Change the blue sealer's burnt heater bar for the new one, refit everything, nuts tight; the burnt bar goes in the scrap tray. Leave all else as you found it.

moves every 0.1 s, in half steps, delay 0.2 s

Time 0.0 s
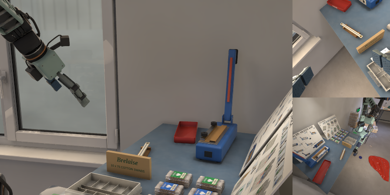C512 R441545491533576556571519433138e430481364

hold
R500496500
R500484500e500484500
R500470500e500466500
R500458500e500458500
R500448500e500458500
R500448500e500458500
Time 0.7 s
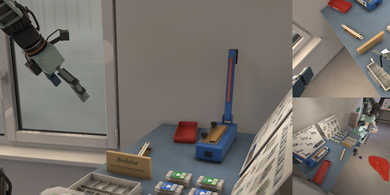C512 R441540491533576556571519433138e430478364

R500458500e500458500
R500460500e500458500
R500458500e500458500
R500458500e500460500
R500460500e500460500
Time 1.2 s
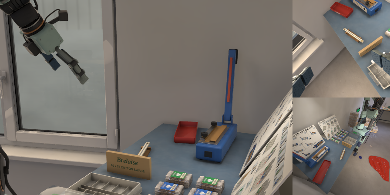C512 R441527491533576556571519433138e430466364

R500462500e500460500
R500468500e500460500
R500480500e498466502
hold
hold
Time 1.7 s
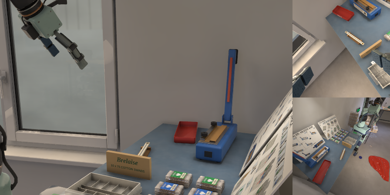C512 R441517491533576556571519433138e430455364

R500500500
hold
hold
B500501500
B499504498
B499508496
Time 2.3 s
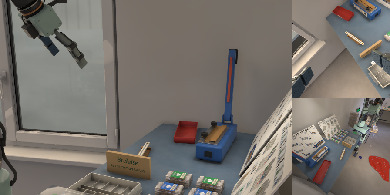C512 R441517491533576556571519433138e430453364

B498512494
B497517492
B496521490
B496525488
B496528486
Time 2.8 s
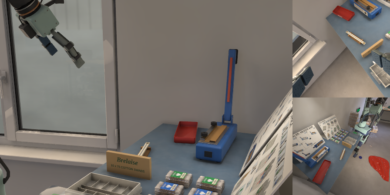C512 R438517493534576556570519431138e425453366

B496530485
B495533484
B494535483
B494536483
B495537482
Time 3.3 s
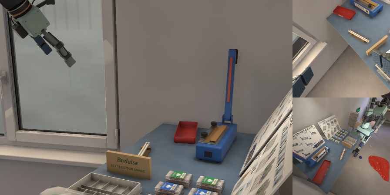C512 R431517501537576554566519427138e411453375

B495537482
B494537482
B494536482
B495535483
B495533484
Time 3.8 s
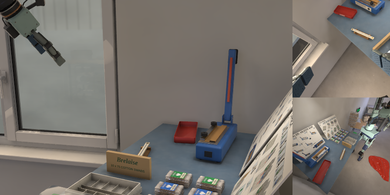C512 R422517510541576551561519423138e394453386

B495531485
B495528486
B496525488
B497520490
B498517492
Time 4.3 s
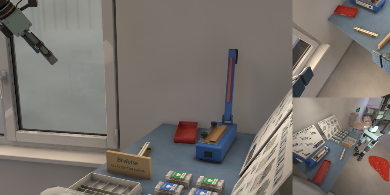C512 R415517519544576548556519420138e379453397

B498513494
B498508496
B499504498
hold
hold
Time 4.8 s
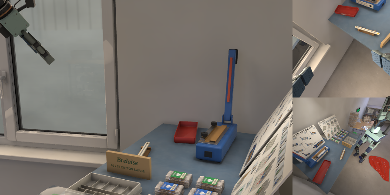C512 R413517523545576547554519418138e373453402

hold
hold
B501501499
B502503497
B504507494
B507510490
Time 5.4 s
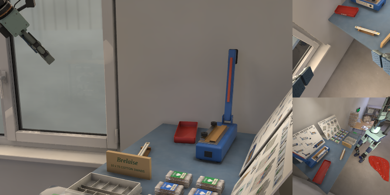C512 R413517523545576547554519418138e372453403

B509512487
B511515485
B513518482
B515521479
B517523476
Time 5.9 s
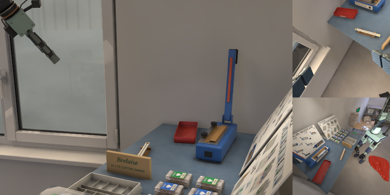C512 R417517528547576546551519416138e372453409

B518525475
B520527472
B522529470
B523531468
B524533467
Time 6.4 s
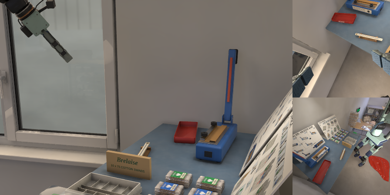C512 R427517539551576541543519412138e372453425

B525535465
B527536463
B527536463
B527536462
B528537461
